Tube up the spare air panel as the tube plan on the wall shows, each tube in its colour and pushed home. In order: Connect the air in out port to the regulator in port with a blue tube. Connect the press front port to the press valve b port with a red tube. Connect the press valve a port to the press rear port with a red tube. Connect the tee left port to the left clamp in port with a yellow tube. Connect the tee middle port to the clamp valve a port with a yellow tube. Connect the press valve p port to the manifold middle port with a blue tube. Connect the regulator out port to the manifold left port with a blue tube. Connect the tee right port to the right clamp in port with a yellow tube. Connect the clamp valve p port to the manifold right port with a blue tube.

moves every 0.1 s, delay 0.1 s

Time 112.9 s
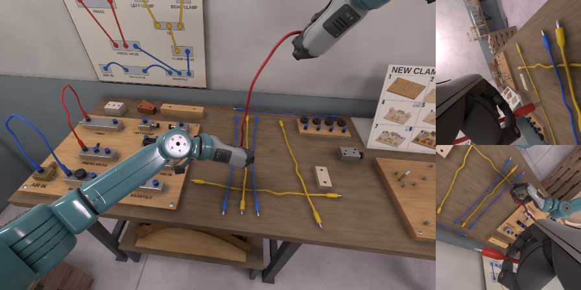C545 R544537364490531595447579469000t517540606i519556606m506545563e612536298 L519609350544548576414498551000t518461606i519449608m507456568e429582276 E487546

L494448498500493499500i502511493m500500497
L491445498500493499500t501488493
R499500500 L488448498500492499500m500499498
R495502499499500502500 L481454497500492500500
R489504497497500505500 L473462496500492500500m500499499
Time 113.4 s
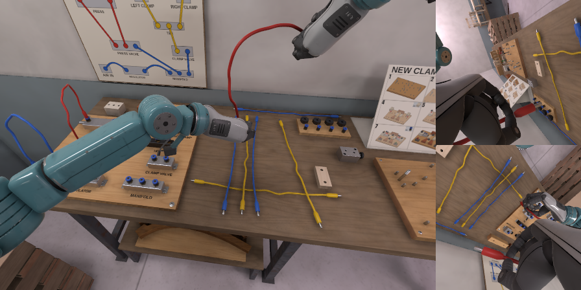C545 R544537364490531595446579469000t517540606i519556606m506545563e612536298 L513581349533547581408498539000t519462607i520449608m507456563e418568280 E487546

R479506495495500509500 L463472495500492499500
R469509493493500513500 L455480494500492499500
R458513490490499518500e490507509 L448487493499492499500t501487492i502512492
R451515487489499522500 L444490492499492500500t501485491i503514490
R449519486488499523500 L443491492500492500500t501482489i503516488
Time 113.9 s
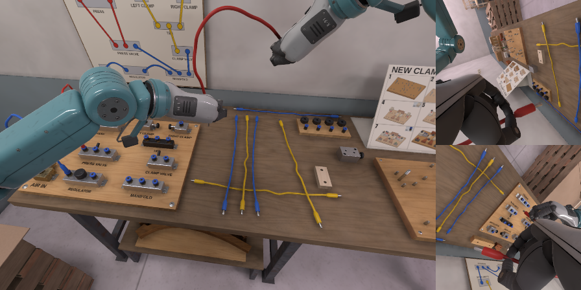C545 R531541361483538591433563461000t517540606i519556606m506545563e609538301 L494569346523547585404499526000t518462607i520449608m507455563e404565274 E487546

R450522487487499524500 L443491493500492500500t502480487i504518486
R453526488487499524500 L444491493500492499500t503478485i505520484
R458528489488499523500 L447491493500493499500t503477483i505521482
R467528491490499520500 L455493494500494500500
R475525493493499516500 L464494496500495500500t502480486i504519485
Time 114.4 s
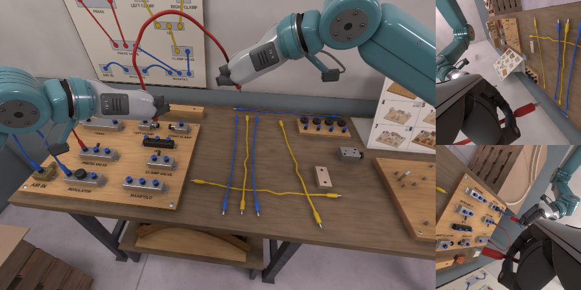C545 R503555353462548579415516450000t517540606i519556606m506545563e602553305 L461564342510547588401500511000t518461606i519449608m507455563e384562255 E487546

R484520496495500511500 L475496497500496500500t502484490i504516489m500499498
R490513498497500507500 L485497498500497500500t501487493i503512492
R495506499 L493499499t501489493i503511493m500500499
Lm500500501
Lt501488493
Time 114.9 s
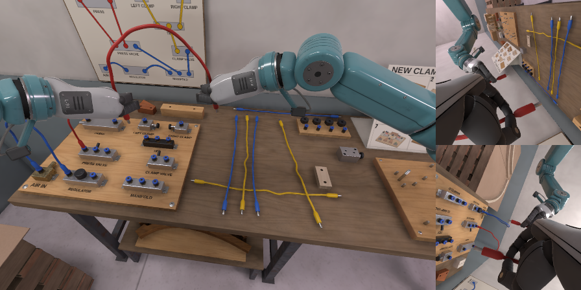C545 R496562351455547576414500449000t517540606i519556606m506545563e601559304 L452563340506547588400500506000t518462607i519449608m507455561e380560251 E487546

R500500500 Lm500500501
R500500500499500500500
hold
hold
B501501501
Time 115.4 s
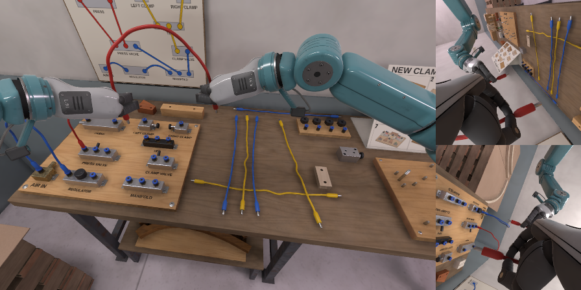C545 R496563351455547576414500449000t517540606i519556606m506545563e601559304 L452563340506547588400500506000t518462607i519449608m507455562e380560251 E487546

B508506509
B519514525
B531524540
B539530550
B541532552
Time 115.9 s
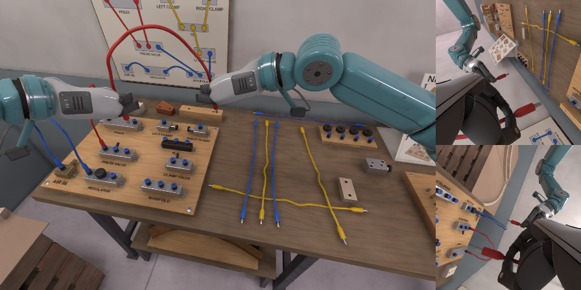C545 R496563351455547576414500449000t517540606i519556606m506545563e605559300 L451563340505547588400500506000t518462607i519449608m507455562e383560251 E487546

B536528548
B527521536
B514511519
hold
B499500500
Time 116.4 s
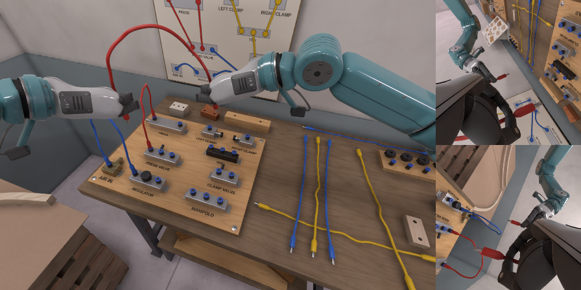C545 R496563351455548576414500449000t517540606i519556606m506545563e602558304 L452563340506547588400501506000t518462607i519449608m507455562e381560250 E487546

hold
B502501502
B503502504
B504503505
B504503505
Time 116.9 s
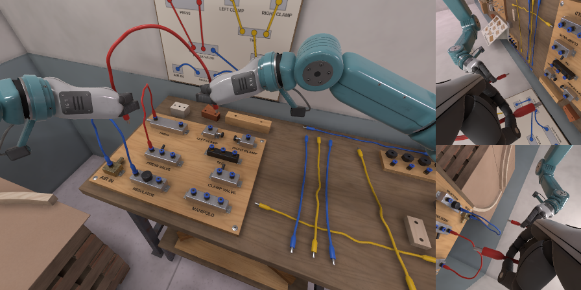C545 R496563351455547576414500449000t517540606i519556606m506545563e602558303 L452563340506547588400500506000t518462607i519449608m507455562e381560251 E487546

B505503506
B506504506
B506504507
B506505508
B506505509
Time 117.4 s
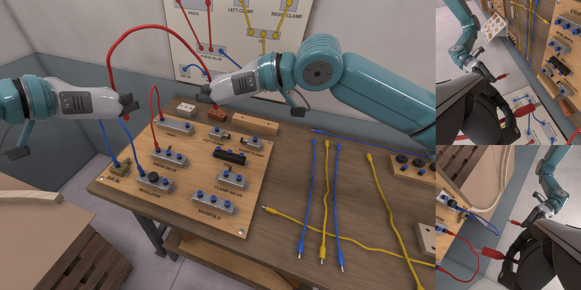C545 R496563351455547576414500449000t517540606i519556606m506545563e602558303 L452563340506547588400500506000t518462607i519449608m507455562e381560251 E487546

B507505509
B507505509
B508505509
B508506510
B508506511
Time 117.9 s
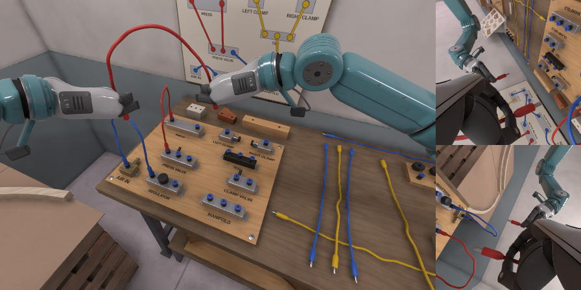C545 R496563351455547576414500449000t517540606i519556606m506545563e601559304 L452563340506547588400500506000t518462607i519449608m507455562e380560251 E487546

B508506511
B509506511
B509507511
B509507511
B509506511
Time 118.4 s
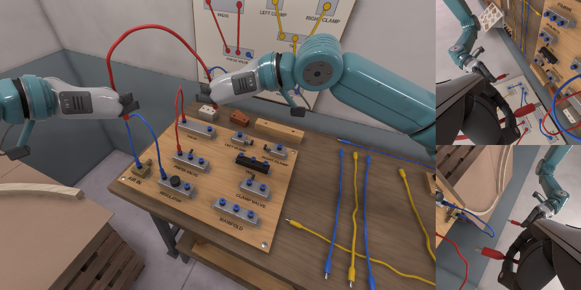C545 R496563351455547576414500449000t517540606i519556606m506545563e601558304 L452563340506547588400500506000t518462607i519449608m507455562e380560250 E487546

B509506511
B508506511
B508506511
B508506511
B508506510
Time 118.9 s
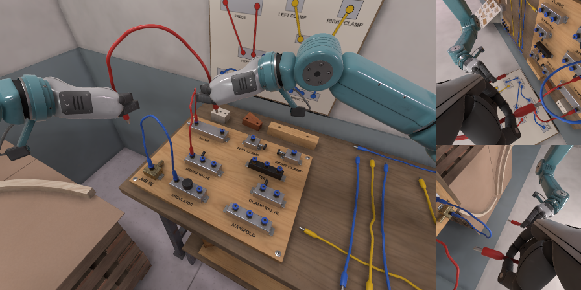C545 R496563351455547576414500449000t517540606i519556606m506545563e601559304 L452563340506547588400500506000t518462607i519449608m507455562e380560251 E487546

B508506510
B508506509
B507505509
B506505508
B506504508
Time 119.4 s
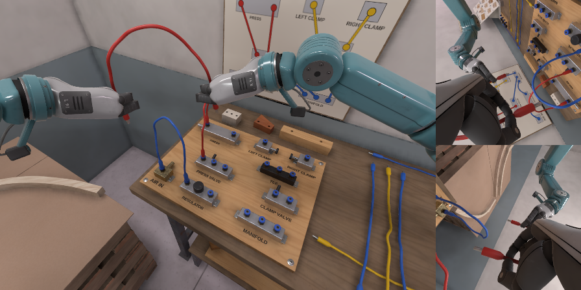C545 R496563351455547576414500449000t517540606i519556606m506545563e602558303 L452563340506547588400500506000t518462607i519449608m507455562e381560251 E487546

B506504507
B505504507
B504503506
B504503505
B504502504
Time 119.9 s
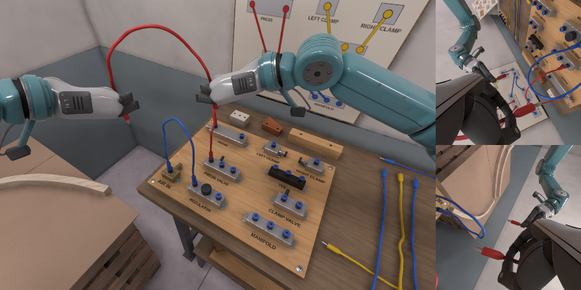C545 R496563351455547576414500449000t517540606i519556606m506545563e602558304 L452563340506547588400500506000t518462607i519449608m507455562e381560251 E487546

B503502503
B502501503
B501501502
hold
hold
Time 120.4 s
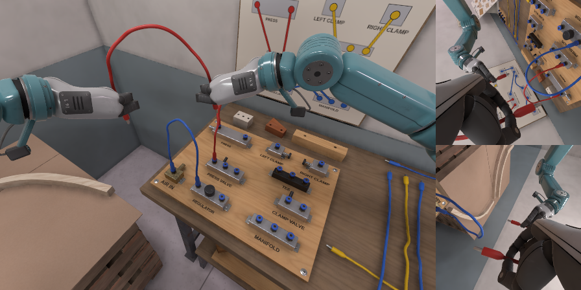C545 R496563351455547576414500449000t517540606i519556606m506545563e601558304 L452563340506547588400500506000t518462607i519449608m507455562e380560251 E487546

hold
R505504501 L507500502500499500500
R511510503500500501500 L516500504500498500500
R521520506499501502500 L532500508500496500500
R530528508499501503500 L545500512500494500500
R538535510499501504500 L556499515501493499500
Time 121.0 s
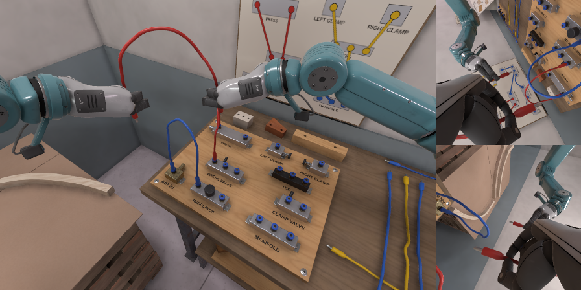C545 R501567352455547576414498450000t517540606i519556606m506545563e605560301 L458563342503547588400500503000t518462607i519449608m507455562e384562256 E487546

R543539511499501505500 L562499517501492499500t501487492i503512492
R545542512499501505500 L565499517501492499500t501484490i503514490
R545542512500501504500 L565500517501492500500t502482488i504516488
R545542512500501504500 L560505516501492500500t502480486i504518486
R544541512500501505500 L552511514501492500500t503478485i505520484
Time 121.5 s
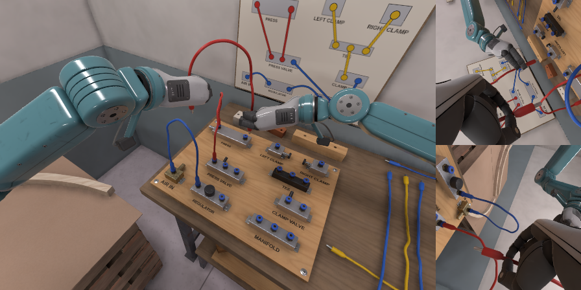C545 R522587358453545576413490451000t517541606i519556606m506545563e617566286 L489563351492546588401502490000t518462606i519449608m507455562e411566278 E487546

R540537511499501504500 L538525510501493499500t503476483i505521482
R534532509499501503500 L525538507500494499500
R524523506500501502500 L511552504500495500500t503477483
R515515504 L504560501t502480486i504519485
R507507502 L500565500t502484490i504516489m500500499
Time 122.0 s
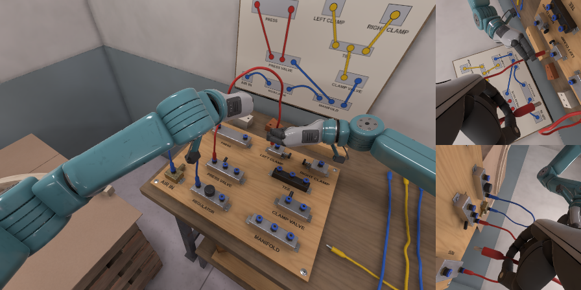C545 R542605364451542576413484453000t517540606i519556606m506545563e617577277 L506581357480546587403502477000t518461606i519449608m507455562e431579279 E487546

R502502501500500500500 L499565500t501488492i503512492
L499559500t501489493i503511493
L500551499m500500501
L500537499t501488493
L500524500t501487492i503512492
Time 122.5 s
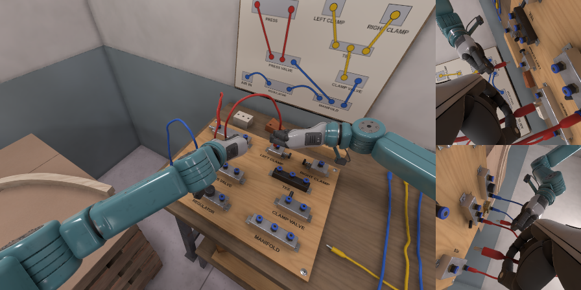C545 R543606364451542576413483453000t517540606i519556606m506545563e617578277 L506611356480546587403502477000t518462607i519449608m507455562e433592269 E487546

L500511500
Lt501486492
Lt501486491i503513491
Lt501485491
Li503514490
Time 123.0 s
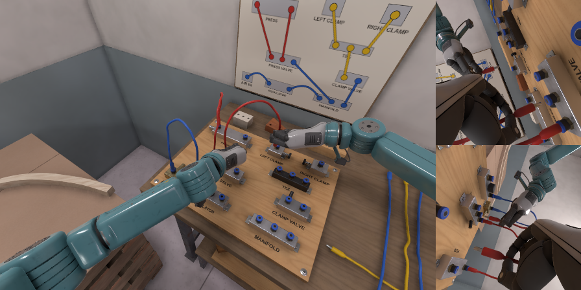C545 R543606364451542576413484453000t517540606i519556606m506545563e617578277 L507615356481546587403502477000t518462607i519449608m507455562e434593268 E487546

Lt501484490
Li503515490
Li503515489
Lt502483489
Li504516488
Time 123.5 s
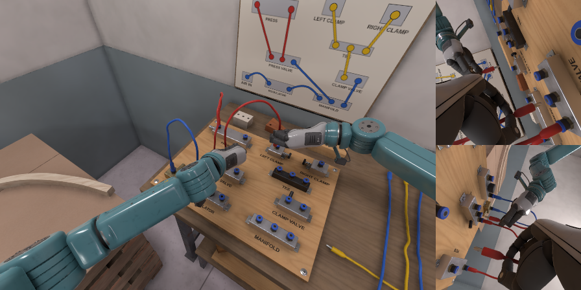C545 R543606364451542576413484453000t517540606i519556606m506545563e617578277 L506615356481546587403502477000t518462606i519449608m507455562e434593268 E487546

Lt502482488
hold
Li504517488
Lt502481487i504517487
L500502500
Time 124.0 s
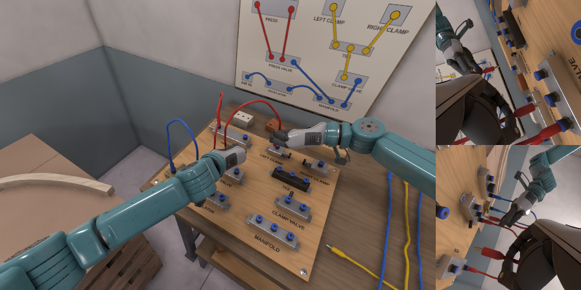C545 R543606364451542576413484453000t517540606i519556606m506545563e617578277 L506615356481546587403502477000t518461606i519449608m507455562e434593268 E487546

L500504500t502480487i504518486
L500506500
L500507499t502480486
L500507499t502479486i504519485
L500505500
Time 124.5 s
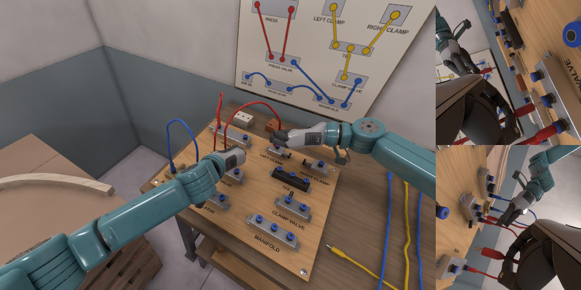C545 R543606364451542576413484453000t517540606i519556606m506545563e617578277 L506618356481546587403502477000t518461606i519449608m507455562e434594267 E487546

Lt503479485i505520484
L500501500t502479486i504519485
Lt502483489i504516489m500500499
Lt501487492i503512492
Lt501489493i503511493
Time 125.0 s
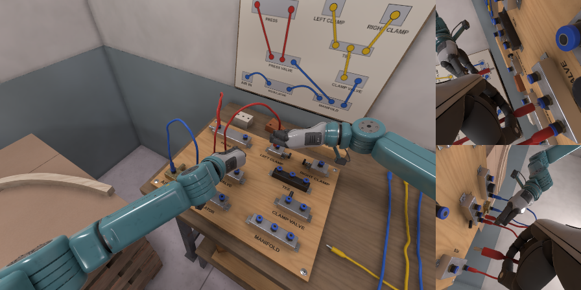C545 R543606364451542576413484453000t517540606i519556606m506545563e617578277 L506619356481546587403502477000t518461606i519449608m507455562e434594267 E487546

L500502500
L500505501498499501500t501487492i503512492m500500501
L500507502497499501500t501484490i503514490
R500500500 L499507501t502482489i504516488
L499509500t502480487i504518486
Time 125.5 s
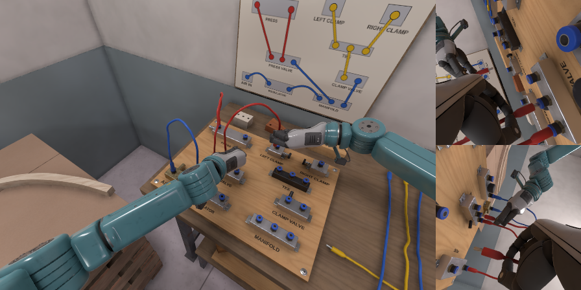C545 R543606364451542576413484453000t517540606i519556606m506545563e617578278 L506619357480547586403501476000t518462606i519449608m507455562e435593268 E487546

L498513499t503478485i505520484
L499515499t503477483i505521482
L498519499
L497521499i505521483
L496520499
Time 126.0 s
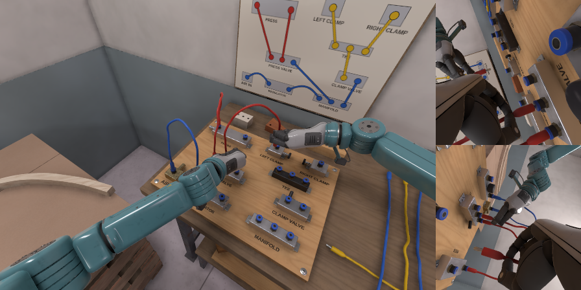C545 R543606365451542576413484453000t517541606i519556606m506545563e617578278 L507622357480547586403501477000t518461605i519449607m507455562e436595267 E487546

hold
hold
hold
L498508500499500500500
L500500500500500500500
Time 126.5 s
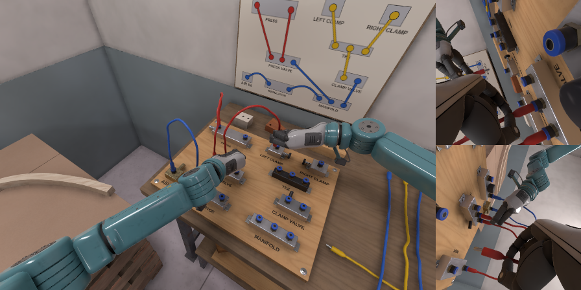C545 R543606364451542576413484453000t517540606i519556606m506545563e617578278 L507622357480547586403502477000t518461605i519449607m507455562e436594267 E487546

L500497501501499500500
L500496501
Lt503479485i505520484
Lt502482488i504517487
Lt502480487i504519486
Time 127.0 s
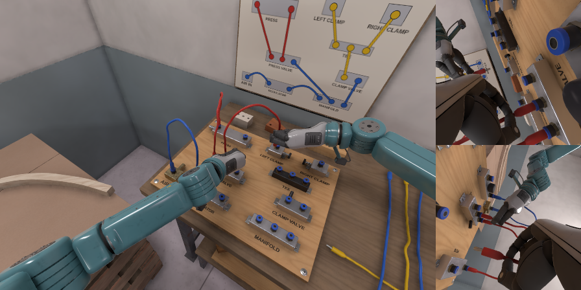C545 R543606364451542576413484453000t517540606i519556606m506545563e617578277 L506621357480547586403502476000t518461606i519449607m507455562e436594267 E487546

Lt503478484i505520483
Lt503477483i505521482
Lt503479485i505519485m500500501
Lt501490493i502507493m500501505
Lt500505501i499492499m500501509
Lt499510500i498487500m500501506
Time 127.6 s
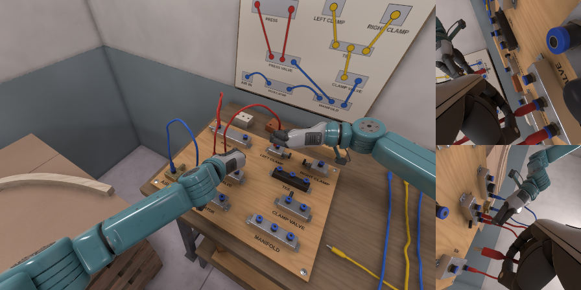C545 R543606364451542576413484453000t517540606i519556606m506545563e617578277 L506621357480546586403502476000t518461606i519448607m507456565e436595267 E487546

L501498499t499511501i498486501
Lt498509500i499492501m500500502
Lt500503500i500498500m499500504
Lt500499500
R498500502 L500500496i500501500
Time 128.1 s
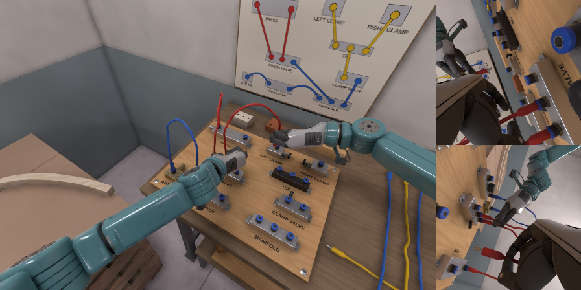C545 R543606364451542576413484453000t517540606i519556606m506545563e617578277 L507620357480546586403502476012t518473607i518435608m506456573e436594267 E487546

R495500507 L501498490m500500501
R489501515 L501494480e492505494
R482501524 L499489467e486507489
R477503533 L496481458e482509486
R473506539499501499500 L493473454e481508486
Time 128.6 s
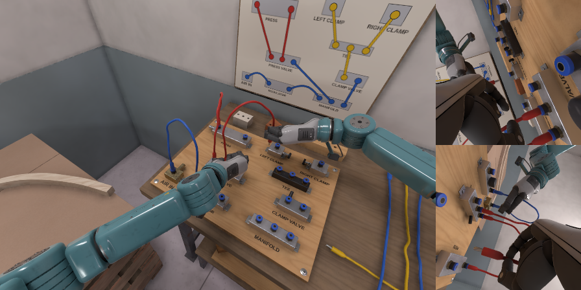C545 R539607370450542576413483453000t517540606i519556606m506545563e611580283 L507618348480546586403502476010t518471607i518435608m506456574e432596264 E487546

R472510539 L492465459e484502492
R475514535 L493456470500499500500e490495502
R481516526 L495446482499498500500
R487515517 L498439493496497500500
R493509510 L498437499493494501500
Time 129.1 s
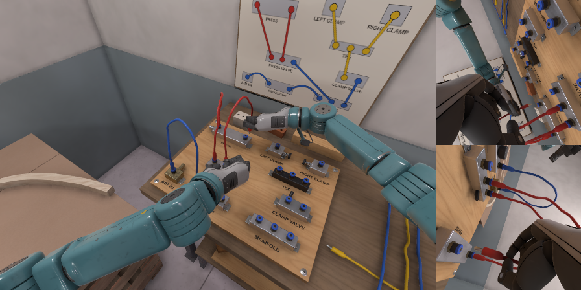C545 R526612388451543576413484453000t517540606i519556606m506545563e590582298 L504598330479547586403502475010t518471607i518435608m506456574e426596263 E487546

R498504504 L495441501490492501500
L485451500488491500500
L472464499486491500500e497464525
L457477499486491499500e468459519
L444487500488493499500e444459508
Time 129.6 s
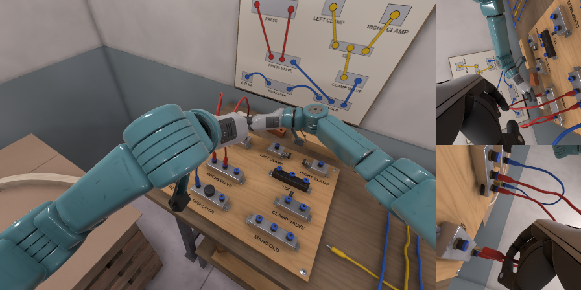C545 R524615390451543576413484454000t517540606i519556606m506545563e586582300 L497571329469562573407496464010t518471607i518435608m506456574e433581278 E487546

L437493499489495498500e437470493
L435495498490497497500e441485481
R500500500 L435496498492500496500
L435496498494502496500
L434496497497504496500
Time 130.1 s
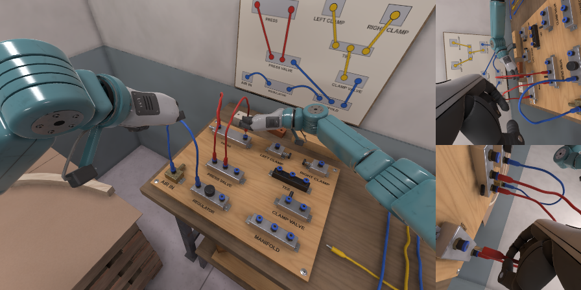C545 R524615390451543576413484454000t517540606i519556606m506545563e586582300 L462567327468576557409494458010t518471607i518435608m506456574e399568268 E487546

L434497496499506496500
L434497496502508497500e463505451
L434497496504509498500e470505451
L434498496506511499500
L434497496508513500500
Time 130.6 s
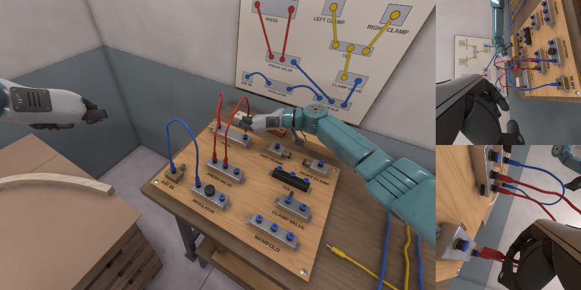C545 R524615390451543576413484454000t517540606i519556606m506545563e586582300 L428565325481576562404500471010t518471607i518435608m506456574e380569242 E487546

L437497496509514501500
L443498496509514502500
L455499497508511502500
L470500498506508502500
L484500499
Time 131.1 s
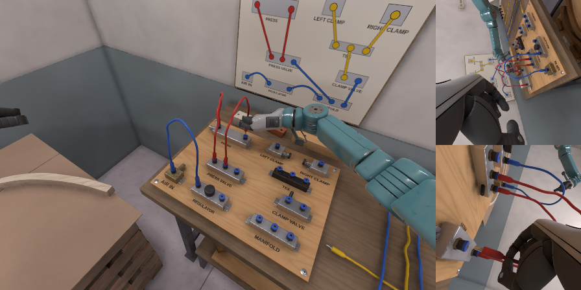C545 R524615390451543576413484454000t517540606i519556606m506545563e586582300 L401563323495566575400502492010t518471607i518435608m506456574e375568229 E487546

L493500500501502501500
hold
hold
hold
R501502500
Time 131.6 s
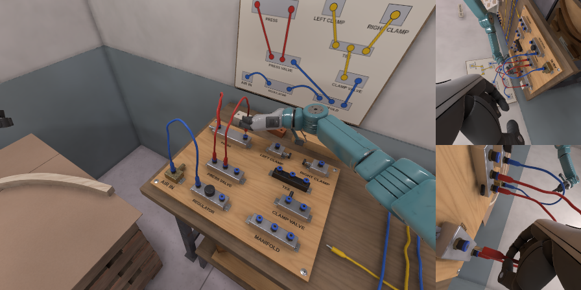C545 R524615390451543576413484454000t517540606i519556606m506545563e586582300 L397563323498564577400500496010t518471607i518435608m506456574e375568229 E487546

R501504501
R501507501
R501508501
R501507500
R500505500
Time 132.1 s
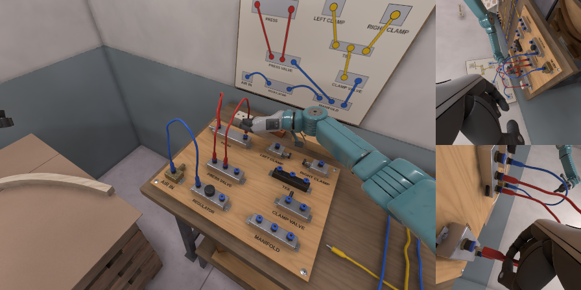C545 R524618391451543576413484454000t517540606i519556606m506545563e584583301 L397563323497564577400500496010t518471607i518435608m506456574e375568229 E487546

hold
hold
hold
R500505499501500500500
R500508498
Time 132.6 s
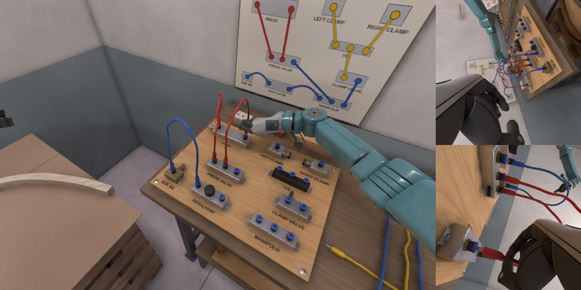C545 R524618391451543576413484454000t517541606i519556606m506545563e584583301 L397563323497564577400500496010t518471607i518435608m506456574e375568229 E487546

R500508498501499500500
R500508499
R500509500
R501514498
R501518497
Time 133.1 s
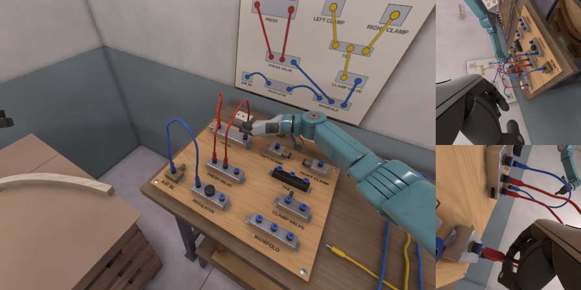C545 R524620391451541576413484453000t517541606i519556606m506545563e582584301 L397563323497564577400500496010t518471607i518435608m506456574e375568229 E487546

R501520497i504480487
R501520498
hold
hold
R501508499499500499500 L501500502
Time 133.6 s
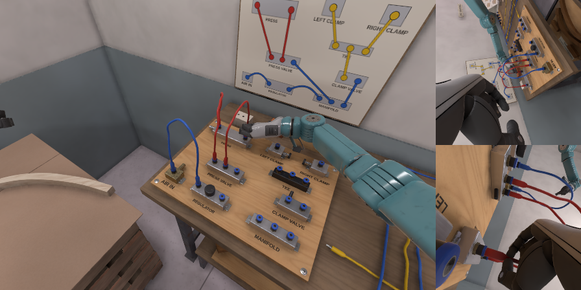C545 R524622391450541577414484452000t517541606i519557606m506545563e581584302 L397563323497564577400500496010t518471607i518435608m506456574e375568229 E487546

R500501500500499499500
R500499500
R500499500
Rt504522484
R500500500
